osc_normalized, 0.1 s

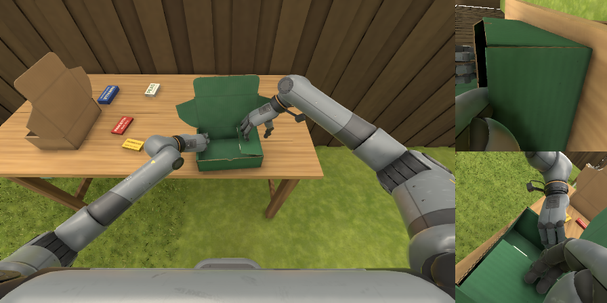R 581 -111 111, -1 0 -100, -8 100 0, 57, tips 17 10 123, 27 83 124, 6 82 125, -16 84 121. L 605 121 41, 75 3 -66, -4 100 0, 4, tips 16 -35 124, 24 -55 124, 6 -55 124, -13 -54 121. Base. Head 0 54. Camera 122 0 644, 59 0 -81, 0 -100 0

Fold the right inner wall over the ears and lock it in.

[0.000, 0.000, 0.000, 0.000, 0.000, 0.000, -0.22, 0.000, 0.000, 0.000, 0.000, 0.000, 0.000, 0.000, 0.000, 0.000, 0.000, 0.000, 0.000, 0.000, 0.000, 0.000, 0.000, 0.000, 0.000, 1.00, 0.000, 0.000, 0.000, 0.000, 0.000, 0.000, 0.000, 0.000, 0.000, 0.000, 0.000, 0.000, 0.000, 0.000, 0.000, 0.000, 0.000]
